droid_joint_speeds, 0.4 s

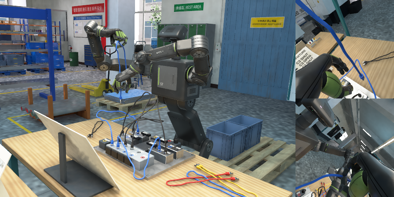R joints 95 30 -43 74 146 -93 -52, 391 -77 550, -15 59 -79, -50 64 58, 0, tips 18 34 107, 20 50 108, 7 45 63, -10 43 56, -22 42 51. L joints 129 27 -117 110 102 -37 51, 440 -25 313, -12 -20 -97, -82 57 -1, 35, tips 15 -22 125, 23 -72 126, 7 -72 125, -10 -41 66, -22 -39 59. Torso joints 455. Base. Camera 1359 1123 612, -68 -70 -23, -72 69 3

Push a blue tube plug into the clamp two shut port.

[0.00, 0.00, 0.00, 0.00, 0.00, 0.00, 0.00, 1.00, 0.000, 0.000, 0.000, 0.000, 0.000, 0.000, 0.000, 0.000, 0.000, 0.000, 0.000, 0.000, 0.000, 0.000, 0.000, 0.00, 0.00, 0.00, 0.00, 0.00, 0.00, 0.00, 0.63, 0.000, 0.000, 0.000, 0.000, 0.000, 0.000, 0.000, 0.000, 0.000, 0.000, 0.000, 0.000, 0.000, 0.000, 0.000, 0.000, 0.000, 0.000, 0.000]
